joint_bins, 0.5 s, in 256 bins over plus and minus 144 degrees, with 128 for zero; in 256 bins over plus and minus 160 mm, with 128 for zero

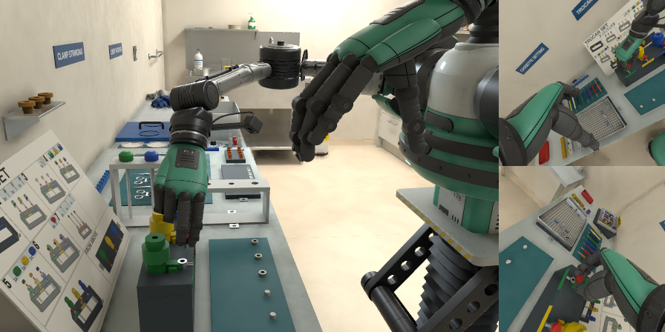R joints 94 22 -97 83 108 -49 -38, 505 70 173, 14 0 -99, 2 100 0, 10, tips 15 32 124, 24 57 126, 6 58 125, -10 42 56, -22 42 51. L joints 89 91 -45 138 94 -94 48, 324 276 377, 0 0 -100, -100 0 0, 96, tips 15 12 123, 21 -106 124, 4 -106 125, -13 -107 122, -28 -104 102. Torso joints 346. Base. Camera 476 653 483, -11 -94 -32, -99 11 2

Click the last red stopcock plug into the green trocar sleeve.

127 127 128 126 128 128 127 0 129 126 128 128 128 128 128 129 128 127 129 127 128 128 128 128 128 128 128 128 128 128 255 128 128 128 128 128 128 128 128 128 128 128 128 128 128 128 128 128 128 128
